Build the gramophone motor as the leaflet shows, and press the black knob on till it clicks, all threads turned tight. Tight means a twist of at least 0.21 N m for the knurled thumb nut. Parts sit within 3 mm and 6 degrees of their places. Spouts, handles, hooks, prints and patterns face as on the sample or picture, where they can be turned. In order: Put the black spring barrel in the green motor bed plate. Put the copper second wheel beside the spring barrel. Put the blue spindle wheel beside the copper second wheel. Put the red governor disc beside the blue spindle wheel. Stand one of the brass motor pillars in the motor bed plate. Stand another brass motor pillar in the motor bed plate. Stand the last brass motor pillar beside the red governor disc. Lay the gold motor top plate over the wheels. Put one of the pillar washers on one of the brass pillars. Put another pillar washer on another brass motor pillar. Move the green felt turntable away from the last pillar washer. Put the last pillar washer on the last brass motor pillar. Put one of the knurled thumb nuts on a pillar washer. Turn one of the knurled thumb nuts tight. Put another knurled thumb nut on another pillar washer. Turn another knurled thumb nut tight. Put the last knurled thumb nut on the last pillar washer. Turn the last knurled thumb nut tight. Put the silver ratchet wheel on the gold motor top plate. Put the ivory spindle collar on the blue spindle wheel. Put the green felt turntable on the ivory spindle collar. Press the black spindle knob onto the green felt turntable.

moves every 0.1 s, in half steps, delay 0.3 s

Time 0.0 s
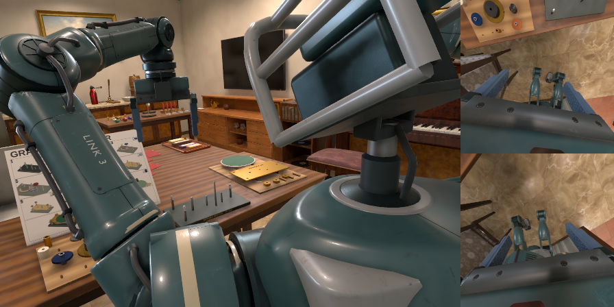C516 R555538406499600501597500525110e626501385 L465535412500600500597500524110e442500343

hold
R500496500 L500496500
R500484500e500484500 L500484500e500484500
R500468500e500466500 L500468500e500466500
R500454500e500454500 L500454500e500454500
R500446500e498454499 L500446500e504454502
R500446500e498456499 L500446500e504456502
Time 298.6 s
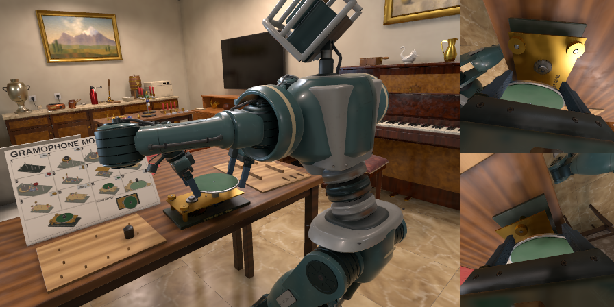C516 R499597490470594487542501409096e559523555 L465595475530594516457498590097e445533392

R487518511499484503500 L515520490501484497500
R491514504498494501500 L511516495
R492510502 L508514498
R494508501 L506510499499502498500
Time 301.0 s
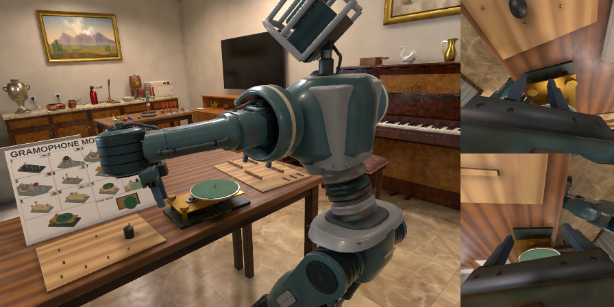C516 R524588517478594475578501437101e599521570 L439596456516599505505494600042e451534381

R592478562504470498500 L426518458498556519500
R594480561509470496500 L451526473498536514500
R595480558513470496500e588498471 L479530488
R599480556517472494500 L494520496
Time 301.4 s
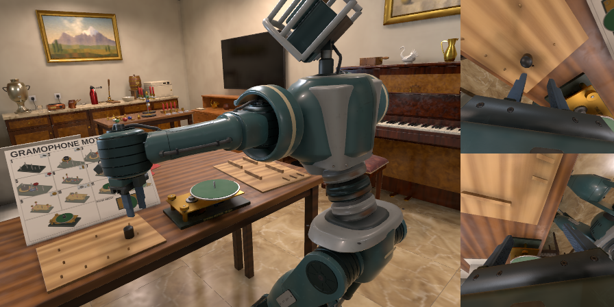C516 R543584531484594472589502455101e623524569 L422599446503600500546498589042e452534378

R604480554517472494500 L500508500500500500500
R604480549520472495500 L501500502
R603480548520472495500
R603480548520472495500
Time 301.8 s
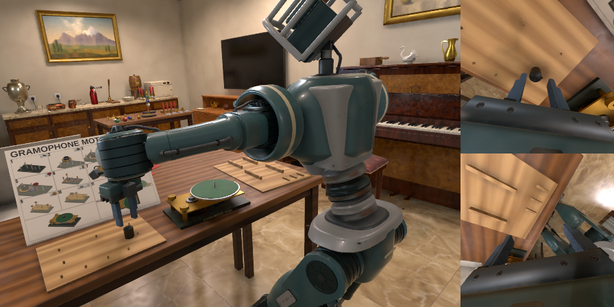C516 R563579543491598480597503474101e643525561 L419603445500600500551500586042e452534378

R603480548517472494500
R600484545517472494500
R589492541517474494500
R558508527512484497500
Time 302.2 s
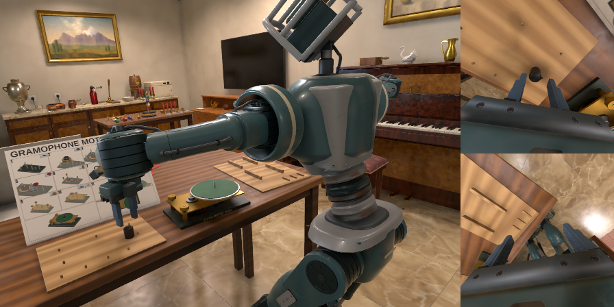C516 R585575552497600492600503495101e661531548 L420603445500600500551500586042e452534378

R528522515
R510520506
hold
R500502500
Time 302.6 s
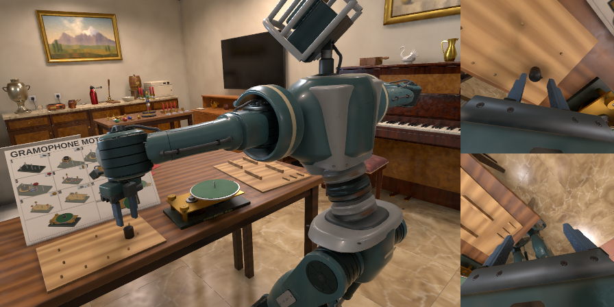C516 R598576558499600499600501507101e669536538 L420603445500600500551500586042e452534378

R500500500502500499500
hold
R500500500
hold
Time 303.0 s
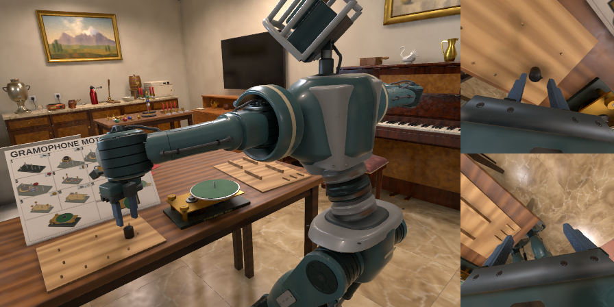C516 R598577558500600500600500507101e670536538 L420603445500600500551500586042e452534378

L500508496
L501516493
L501526493
L500530496
L499532498
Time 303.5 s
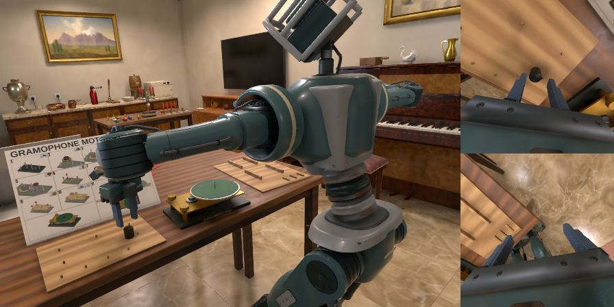C516 R598577558500600500600500507101e670536538 L420605444500600500551500586042e453535378

L499530498
L501520497
hold
hold
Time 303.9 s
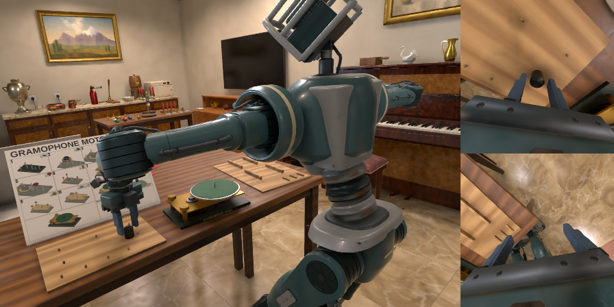C516 R598577558500600500600500507101e670536538 L420611443500600500551500586042e452535379

L500500500500500500460
L500500500500502500460
L500500500500502500462
L500500500500500500500
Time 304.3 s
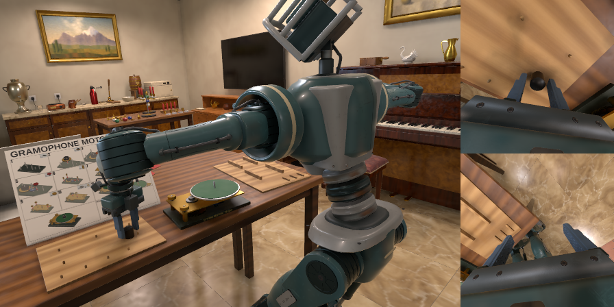C516 R598577558500600500600500507101e670536538 L420612443500600500551500586038e452535379

hold
hold
L501484502
L504468505
L526456521500506500500
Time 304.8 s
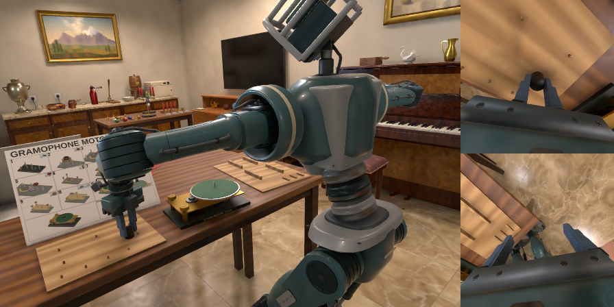C516 R598577558500600500600500507101e670536538 L420612443500600500551500586026e452535379

L551452537500510500500
L572454552500514500500
L582460558500516500500
Re501500502 L585462561499518498500e480490532
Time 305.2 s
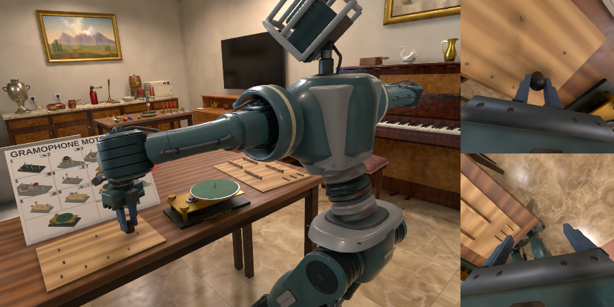C516 R598577558500600500600500507101e670536538 L423605446500600500554500584026e452535378

L585462561501518497500e475488541
L585462561502518499500e476488547
L585464561500518500500e473486560
L585462561499518498500e472480569
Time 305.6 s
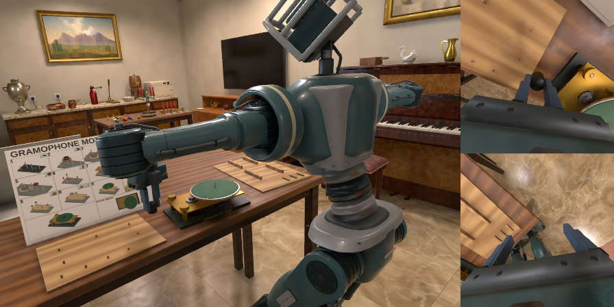C516 R598577558500600500600500507101e670536538 L440596458499600500563501577026e448533385

L585462561499518498500
L585464561501518497500
L585464561502518499500
L581468556502518499500
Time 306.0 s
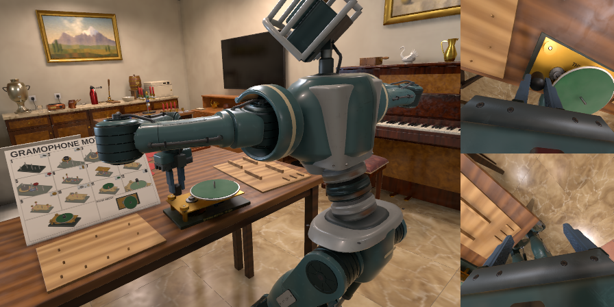C516 R598577558500600500600500507101e670537538 L458589470500600500573501569026e443529399

L574476551500516500500
L551498535e498486563
L522518518502504499500e501496529
L505520506e499506507
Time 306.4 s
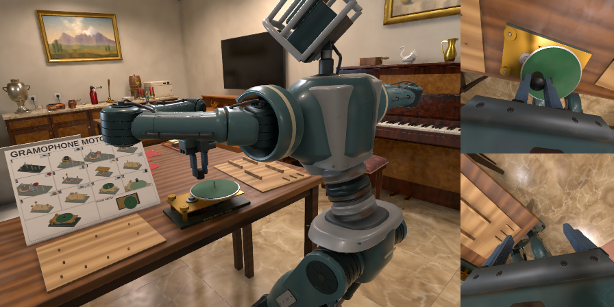C516 R598577558500600500600500507101e669537538 L475582482499600500581500558026e440525419

Re498498501
hold
hold
hold
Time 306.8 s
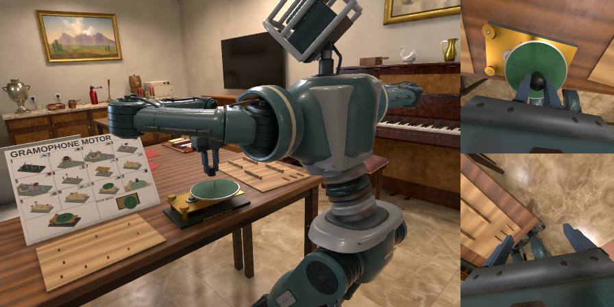C516 R598577558500600500600500507101e670536538 L480584486500600500583500556026e440525423

L499500498
L502502495
L505504488
L508506485
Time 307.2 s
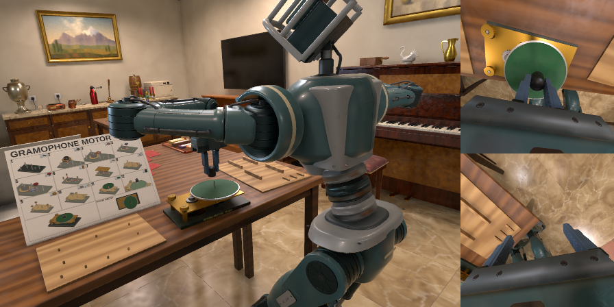C516 R598577558500600500600500507101e669537538 L480584486500600501583500556026e440526422

L508508485
L508510489
L505512496
L500512500
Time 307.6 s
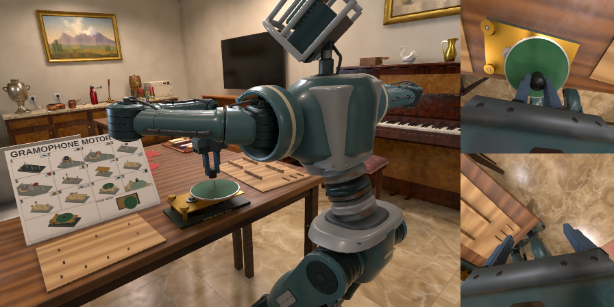C516 R598577558500600500600500507101e670537538 L482585483500600501583500556026e440526421

L498510501
L500514500
L501522497
L502526499
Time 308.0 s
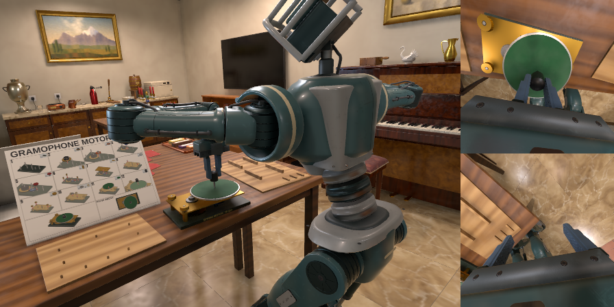C516 R598577558500600500600500507101e670537538 L482587483500600501583500556026e440527421

L500522500e499504503
Re499500503 L500514500e500498504
L500506500
L500502500
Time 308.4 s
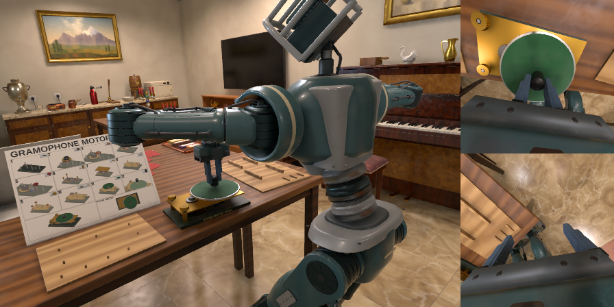C516 R598577558500600500600500507101e670536538 L482592483500600501583500556026e439529421

hold
hold
L500504500
L500508500
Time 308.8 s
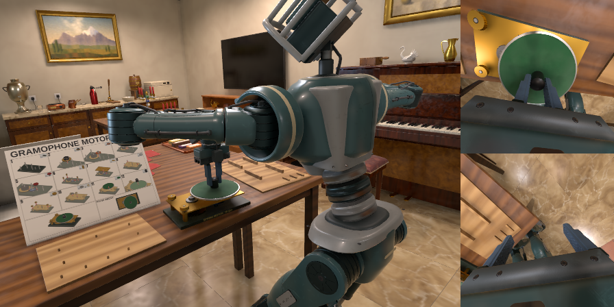C516 R598577558500600500600500507101e670537538 L482593483500600501583500556026e439529421

L500512500
L500514500
L500518500
L500522500
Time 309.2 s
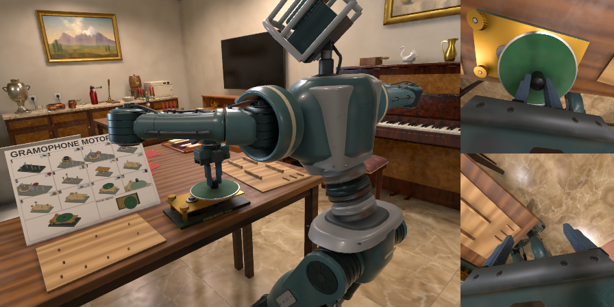C516 R598577558500600500600500507101e669537538 L482593483500600501583500556026e439529421

L499526498499500498500
L499530498
hold
hold
hold
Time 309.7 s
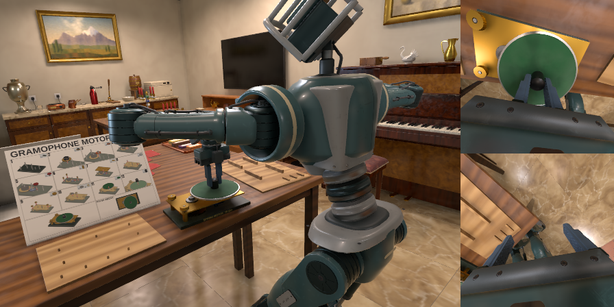C516 R599577558500600500600500507101e670537538 L482594483499600501583500556026e439530421

L501522497
L501514497
L501506497
L501498497
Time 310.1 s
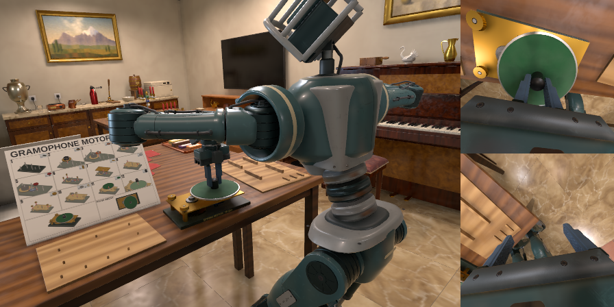C516 R599577558500600500600500507101e670537538 L482594483499600501583500556026e439530421

hold
L501496497
hold
R500500500
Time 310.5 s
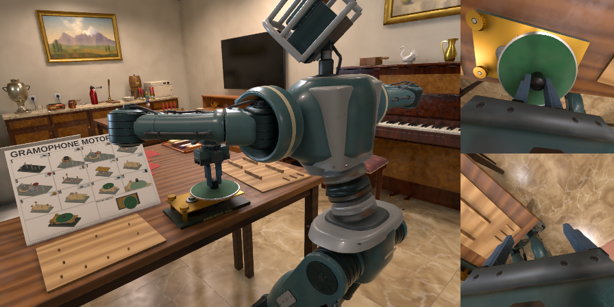C516 R598577558500600500600500507101e669537538 L482594483500600501583500556026e439530421

L501496497498500501511
hold
L501498497499500498500
L500500500
L500498500
L500486500
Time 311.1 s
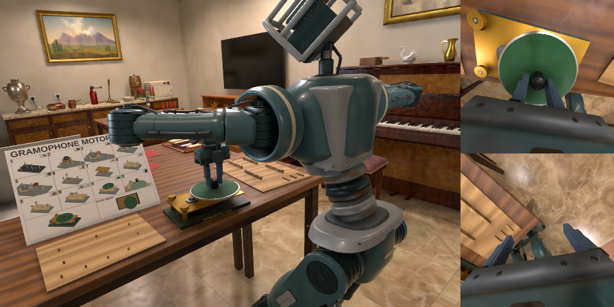C516 R598577558500600500600500507101e669537538 L482593483499600500583501556037e439529421

L500472500
L498448501
L496430497500500500533
L489428477
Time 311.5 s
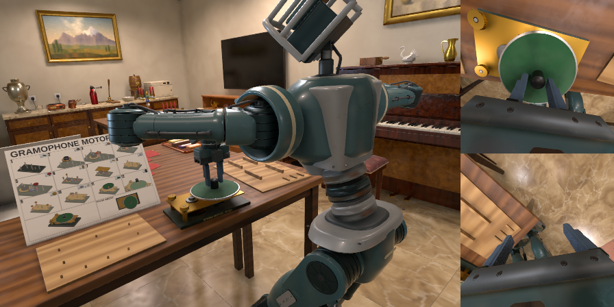C516 R598577558500600500600500507101e669537538 L482591483500600500583500556037e439528421

L477438453
L466456430
L460474417
L459484415
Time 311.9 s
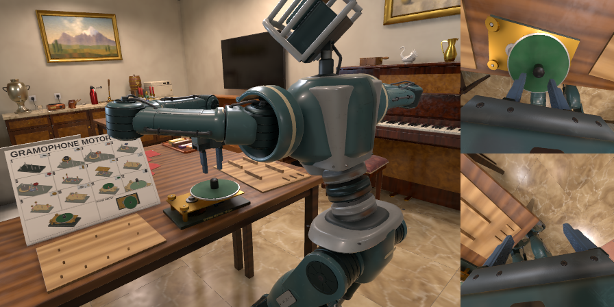C516 R598577559500600500600500507101e669537538 L481578479500600500583500556053e440524413

L461486421
L469490442
L479494461
L491498482
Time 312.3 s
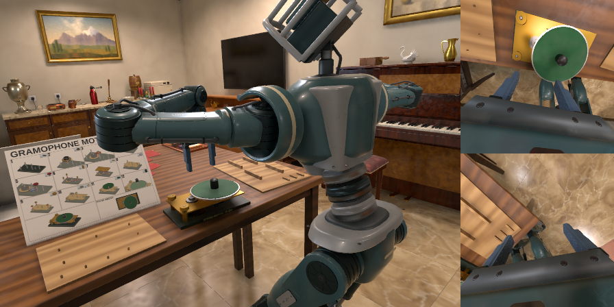C516 R598577558500600500600500507101e669537538 L472572463500600501583499556070e446528391

hold
L500500500
hold
hold
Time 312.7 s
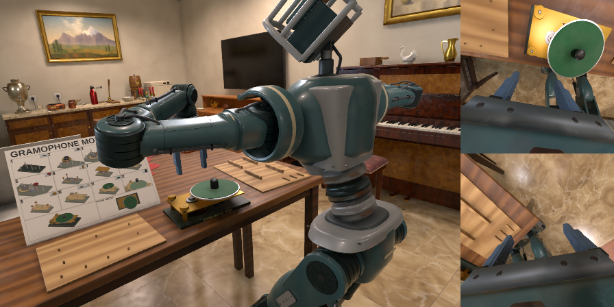C516 R598577558500600500600500507101e669537538 L469571456500600500583500556070e449530384

hold
hold
hold
hold
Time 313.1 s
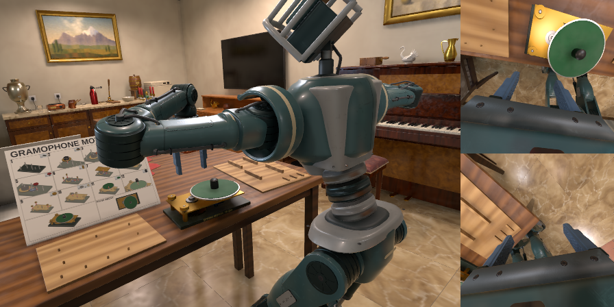C516 R598577558500600500600500507101e669537538 L469571456500600500583500556070e449529384

hold
hold
hold
hold
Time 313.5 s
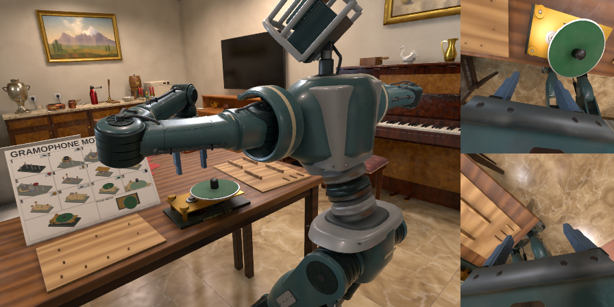C516 R598577558500600500600500507101e669537538 L469571456500600500583500556070e449529384

done
